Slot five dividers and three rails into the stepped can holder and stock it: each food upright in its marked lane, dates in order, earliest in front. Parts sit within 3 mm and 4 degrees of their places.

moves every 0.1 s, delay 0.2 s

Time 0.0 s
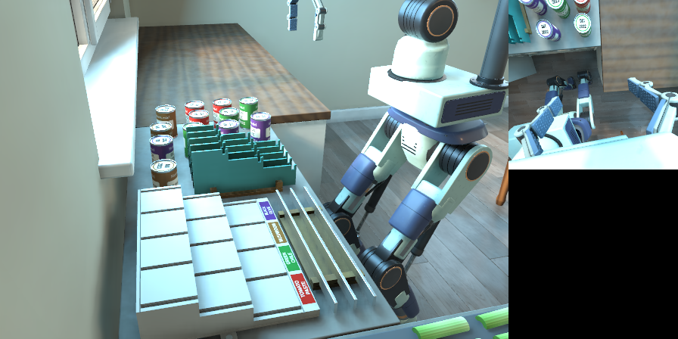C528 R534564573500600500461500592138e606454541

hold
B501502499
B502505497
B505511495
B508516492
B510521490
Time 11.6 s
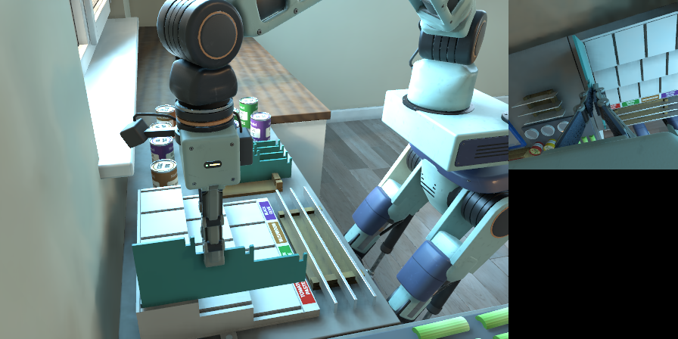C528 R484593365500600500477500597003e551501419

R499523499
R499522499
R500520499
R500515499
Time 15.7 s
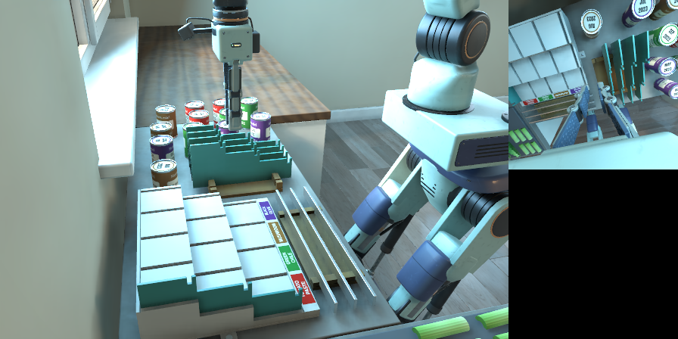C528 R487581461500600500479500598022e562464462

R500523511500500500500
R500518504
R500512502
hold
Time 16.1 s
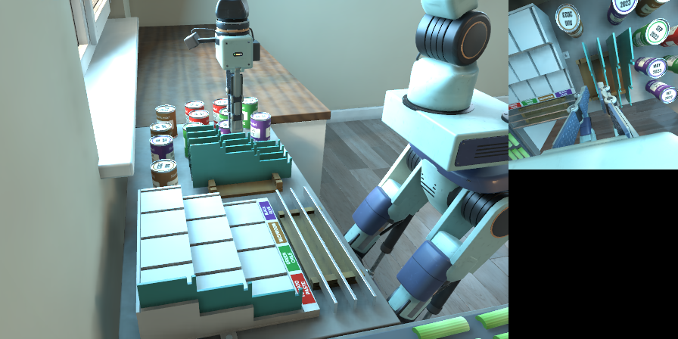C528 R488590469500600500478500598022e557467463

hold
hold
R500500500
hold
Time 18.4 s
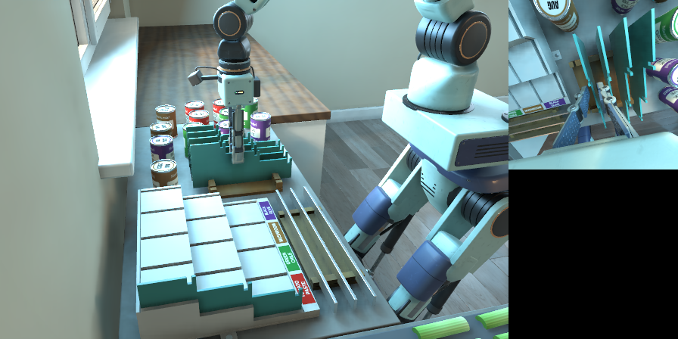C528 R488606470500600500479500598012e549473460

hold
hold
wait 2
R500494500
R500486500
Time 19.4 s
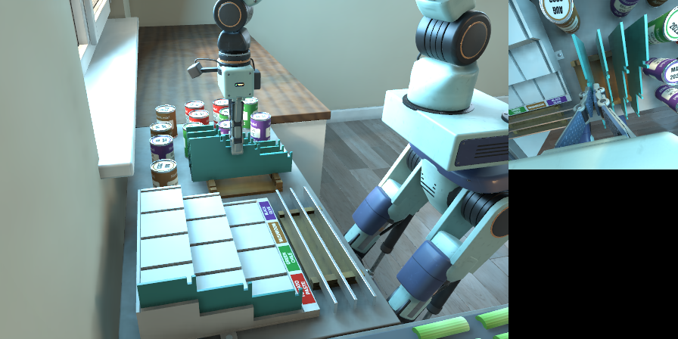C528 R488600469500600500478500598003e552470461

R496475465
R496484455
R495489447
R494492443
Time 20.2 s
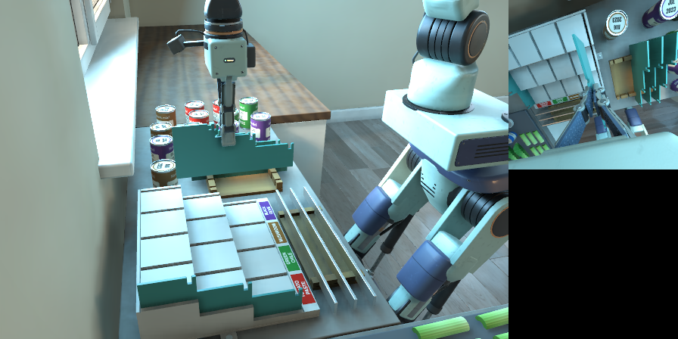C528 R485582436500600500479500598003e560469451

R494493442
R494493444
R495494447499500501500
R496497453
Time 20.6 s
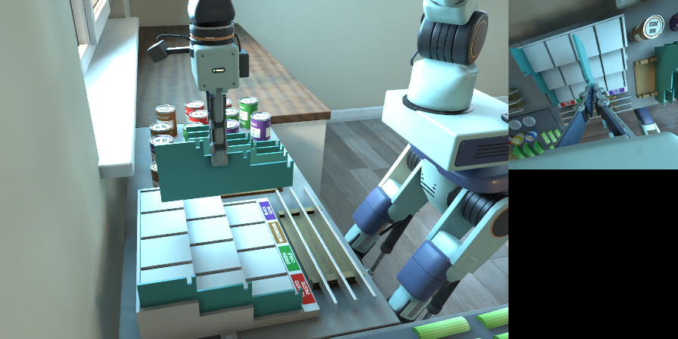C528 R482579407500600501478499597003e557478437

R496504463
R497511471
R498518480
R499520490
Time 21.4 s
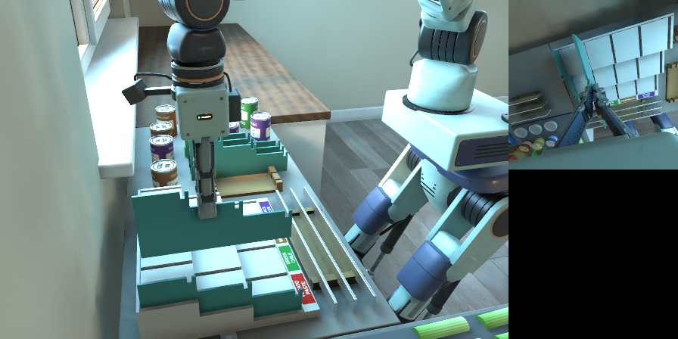C528 R480586384500600500478500597003e553489427

R500500500
hold
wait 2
R500503500
R500506500
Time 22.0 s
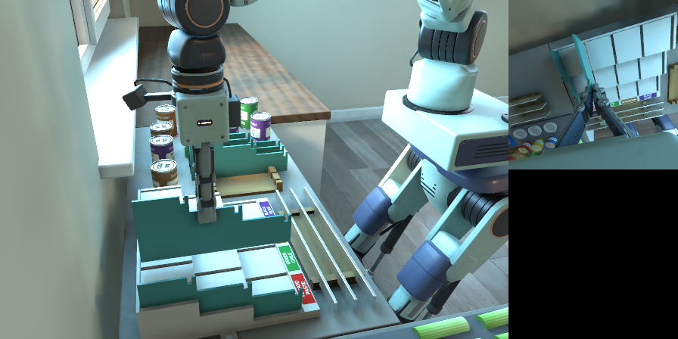C528 R480587383500600500477500597003e552489427

R500509500
R500512500
R500517499
R499521499
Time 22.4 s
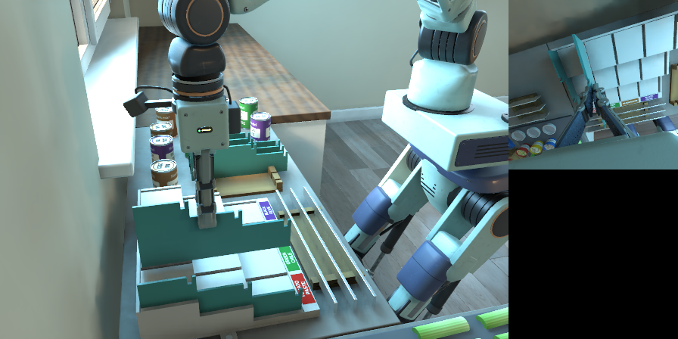C528 R480591384500600500477500597003e552491426

R499524499
R498524499e497511493
R499522499
R500520499
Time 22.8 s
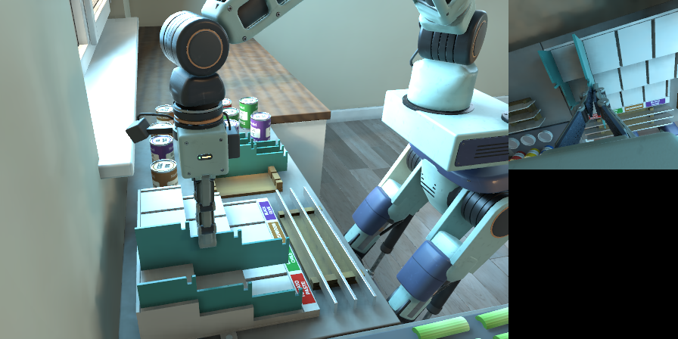C528 R480600383500600500478500597003e550494425

R500514499
R500509499
R500504499
R500501499499499500500
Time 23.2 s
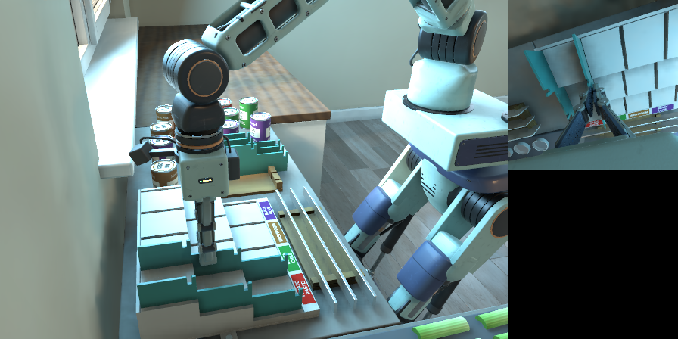C528 R480608384499600500478500597003e549498423

hold
hold
hold
R500500499500500500516
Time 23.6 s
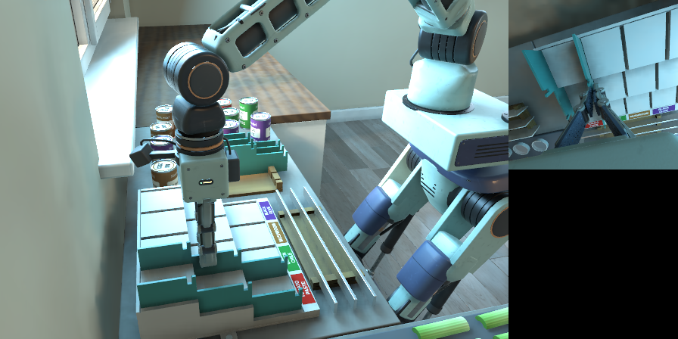C528 R480608384500600500477500597003e548498423

hold
hold
hold
hold
hold
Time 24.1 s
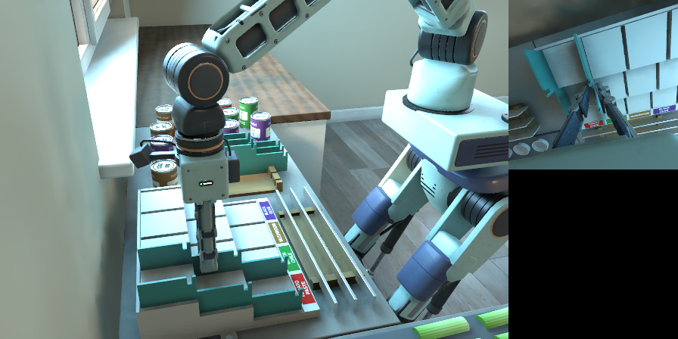C528 R480608383500600500477500597022e549498423

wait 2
R500494500
R500486500
R500473501
R501464502
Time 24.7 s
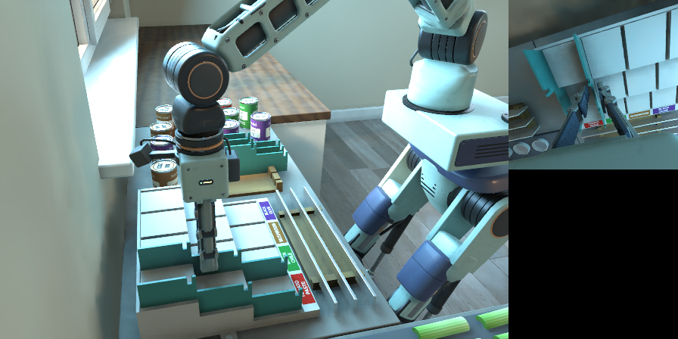C528 R480607383500600500477500597022e549497423

R501461508
R501463516
R502472527
R503480536
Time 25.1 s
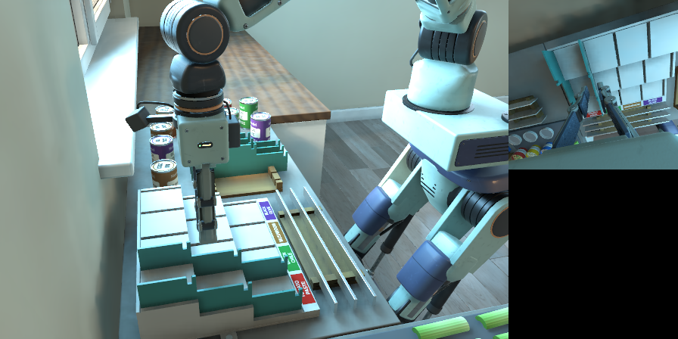C528 R480591386499600499477500597022e553488428

R503490546
R503496555
R504498558e508480523
R505498559
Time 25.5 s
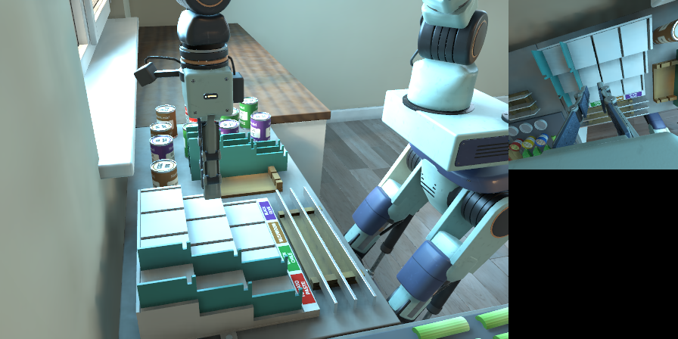C528 R481583403499600499477500597022e556478438

R505498558
R504498559
R504498560
R504498560
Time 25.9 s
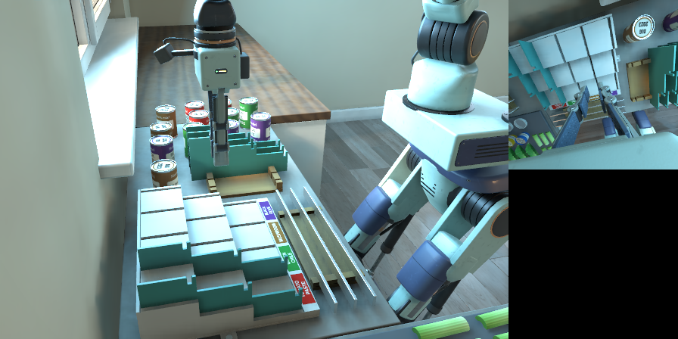C528 R483582429499600499477501597022e559470449

R505498558
R505498557501501499500
R504499554
R503501548
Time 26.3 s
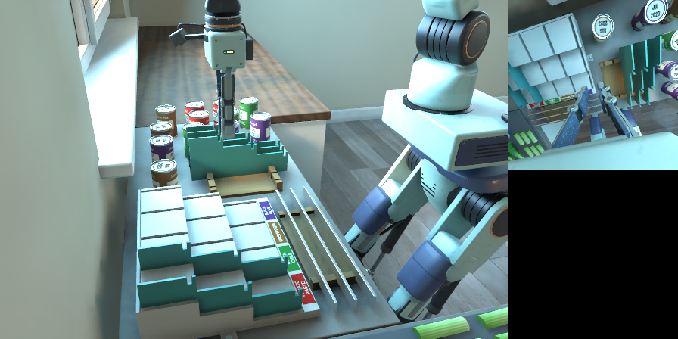C528 R485582455500600499478501597022e561466460

R503507538
R502514530
R501519518e490506500
R501522510e489507497
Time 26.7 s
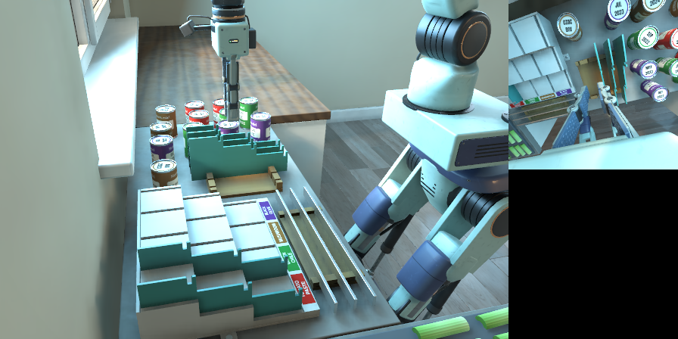C528 R486583474500600500478500598022e559465466

R500517504e491505497
R499510501e495503498
R500505500e498501499
hold
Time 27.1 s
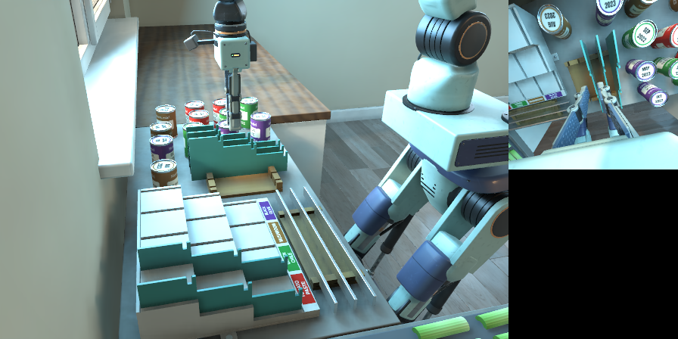C528 R486591478500600500478500598022e555468465

hold
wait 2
R500504500
R500510500
R500519500
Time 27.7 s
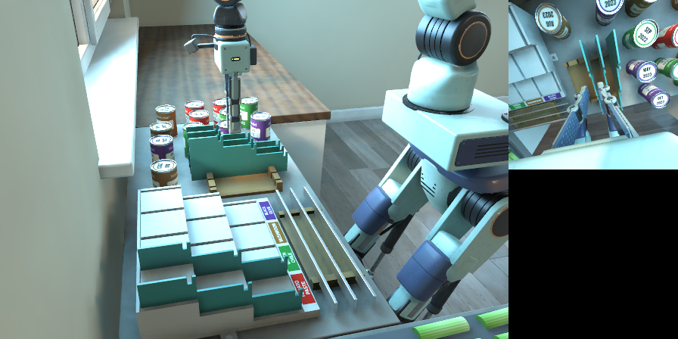C528 R486592478500600500478500598022e554468464

R500525500499500500500
R499525500
R500521500
R500514499
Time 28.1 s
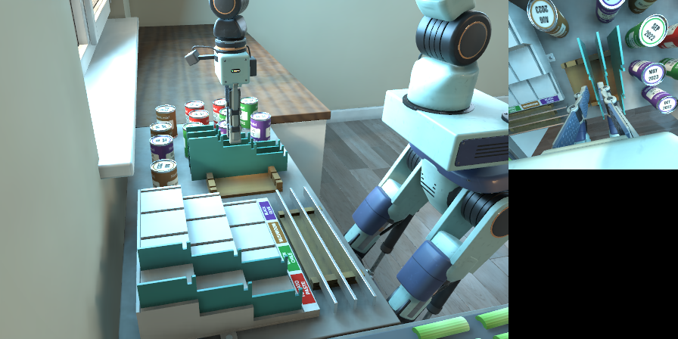C528 R486601478501600500478500598022e549472464

R500508500
R500503500
hold
hold
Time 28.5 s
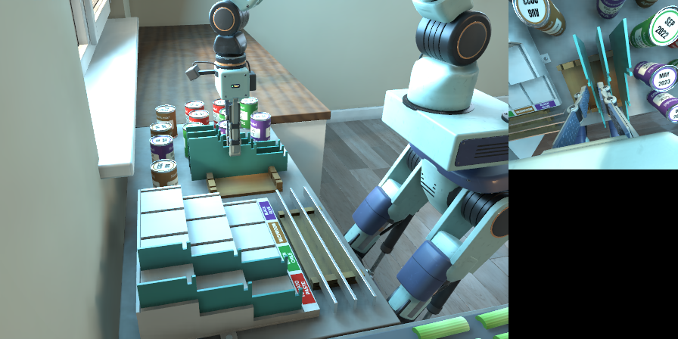C528 R486606478500600500478500598022e546474464

R500500500500500500478
hold
hold
hold
hold
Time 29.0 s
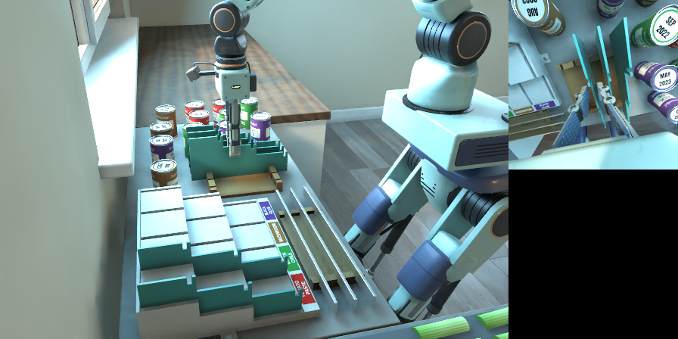C528 R486606478500600500478500598009e546474464

hold
hold
hold
R500494500
R500485500
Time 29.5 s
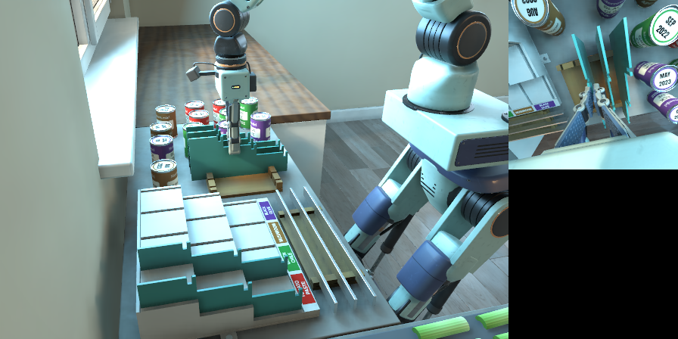C528 R486606478500600500478500598003e546474464

R500472498
R499461494
R498456485
R497458476501500500500
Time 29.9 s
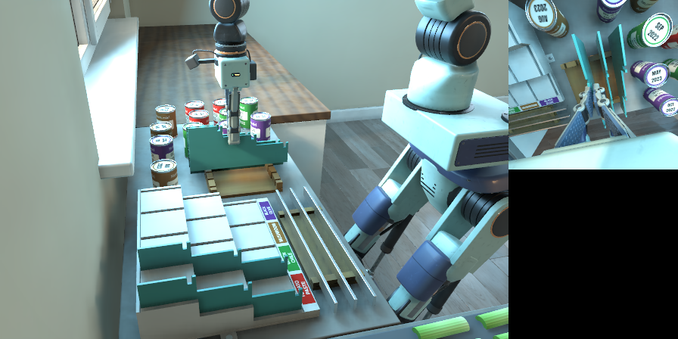C528 R486598477500600500478500598003e550471464

R496465466
R494474455e510499485
R492484446e503504480
R492492442e498507478
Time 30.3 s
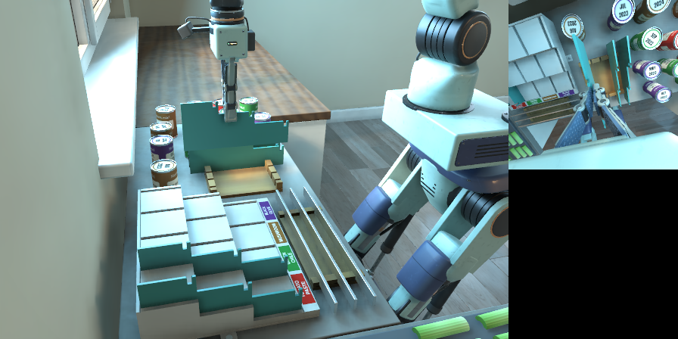C528 R484579462500600500478500598003e561465461

R492496441
R492497440
R491498439
R491498442
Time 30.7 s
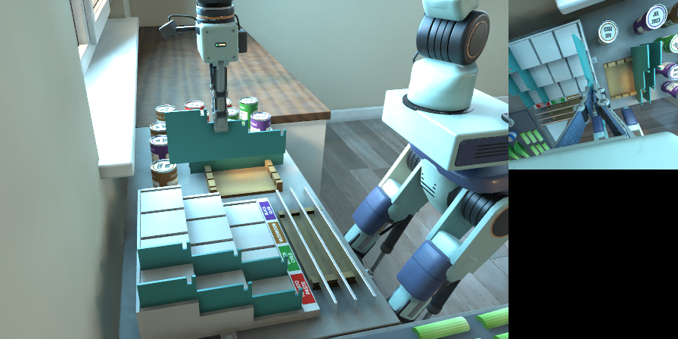C528 R481577436500600501478499598003e559469451

R493498446
R493499450
R494506461
R495514469
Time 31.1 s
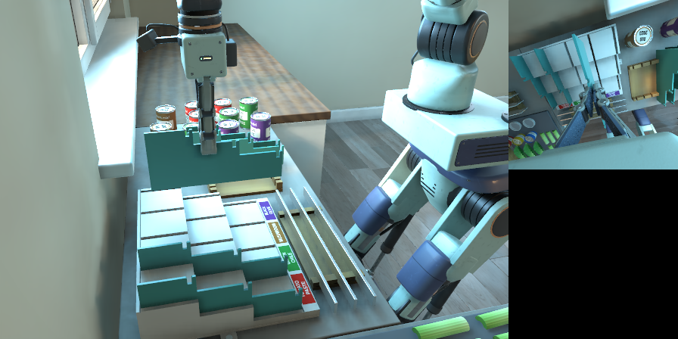C528 R478576415500600501478499598003e556475443

R497520480
R499521489
R500517495
R500510499
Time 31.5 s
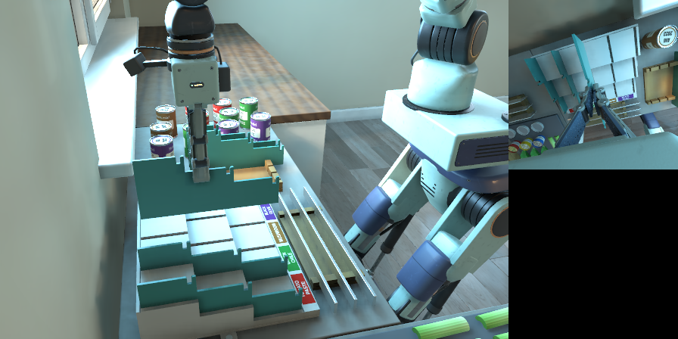C528 R476583403500600500478500598003e553482436

R500505501500499500500
hold
hold
R500499500
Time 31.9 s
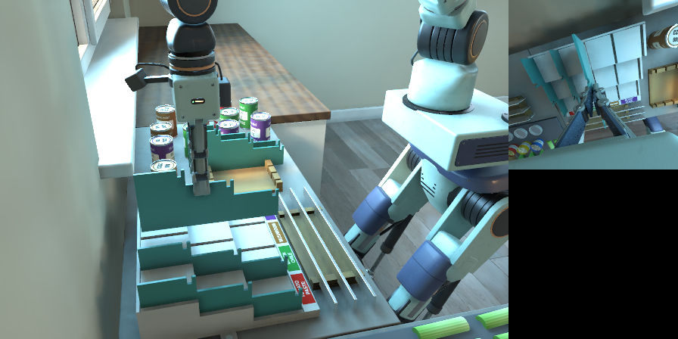C528 R476587402500600500477500597003e551484435

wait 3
R499502500
R499506500
R500509499
R500512499
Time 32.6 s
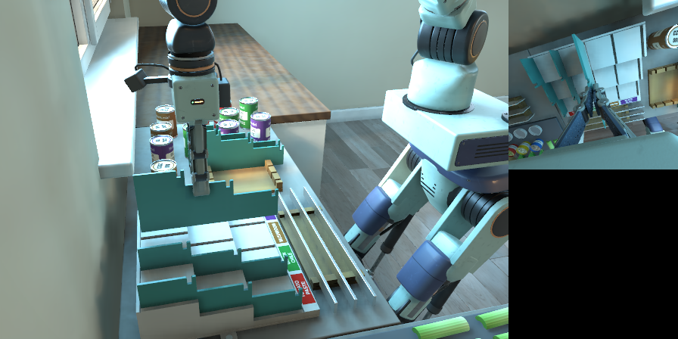C528 R476588402500600500477500597003e551484435

R500517500e498507494
R499522500
R499524499
R498524499
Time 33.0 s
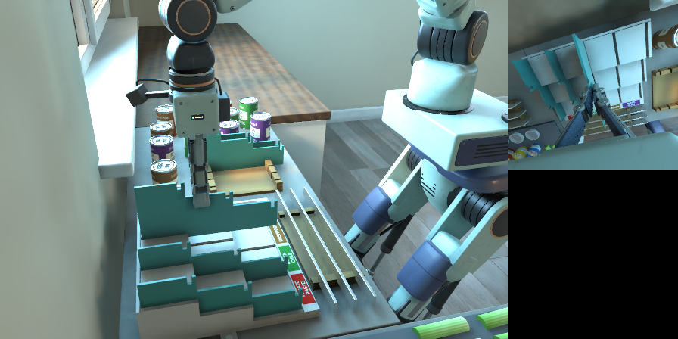C528 R476595402500600500478500597003e549487432

R499522499499500500500
R499520499
R500514499
R500509499
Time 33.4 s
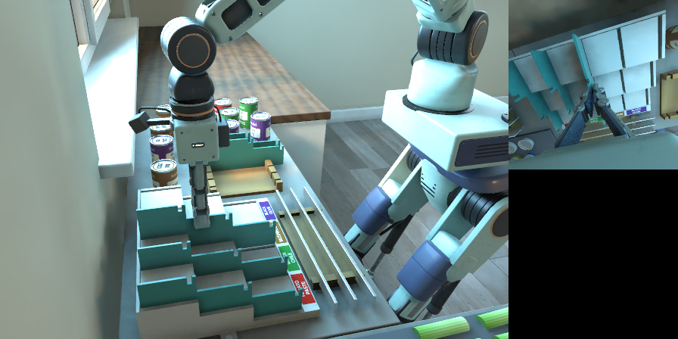C528 R475605402500600500478500597003e547491431

R500504499
hold
hold
hold
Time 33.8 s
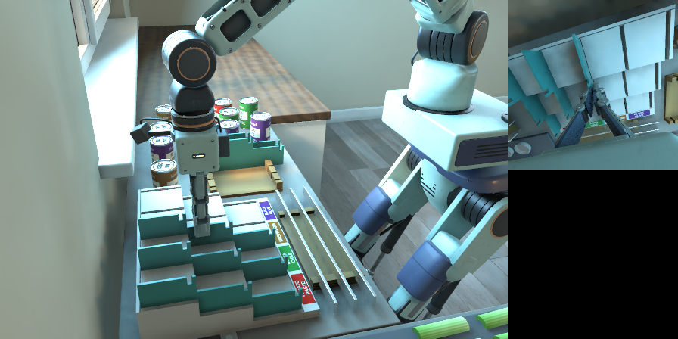C528 R475608402500600500478500597003e546492430

R500500499
hold
hold
R500500499500500500516
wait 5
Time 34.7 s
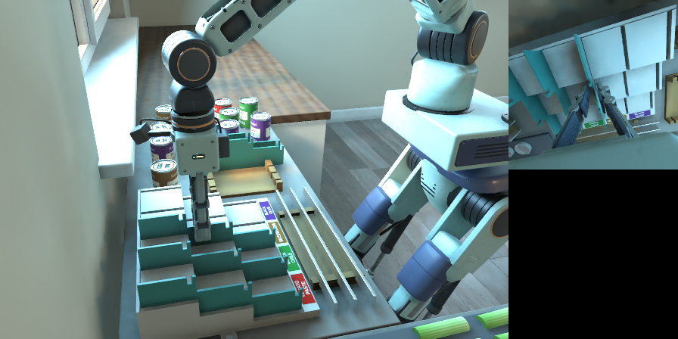C528 R475608402500600500478500597022e546492430

hold
hold
R500494500
R500486500
R500473501
